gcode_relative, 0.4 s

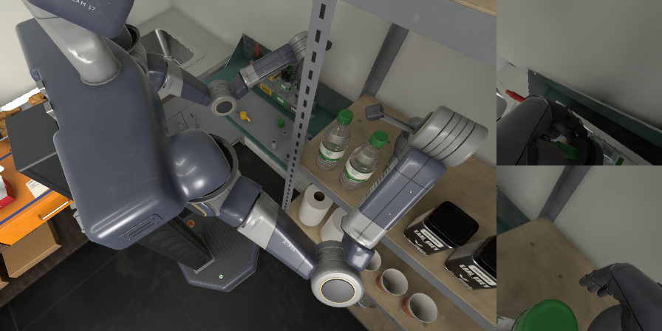R 494 -357 1230, 0 0 -100, 94 34 0, 96, tips 15 -12 123, 21 106 124, 4 106 125, -13 107 122, -28 104 102. L 609 158 1043, 0 0 -100, -34 -94 0, 42, tips 15 -18 125, 23 -74 126, 6 -75 125, -10 -40 66, -21 -39 60. Base. Camera 59 -432 1744, 23 43 -87, 82 -57 -7

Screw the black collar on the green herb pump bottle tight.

T1 G91 G1 X-0.2 Y0.1 Z0.1
T2 G91 G1 X-0.8 Y-0.1 Z-1.0 A-0.3 B0.1 C-42.9 S24.4
T2 M100 (thumb) 1.5 -16.2 -3.7
T2 M100 (index) -0.4 7.5 -1.4
T2 M100 (middle) -0.1 6.7 -2.3
T2 M100 (ring) 0.0 0.0 -2.8
T2 M100 (little) 0.5 -0.1 -2.5
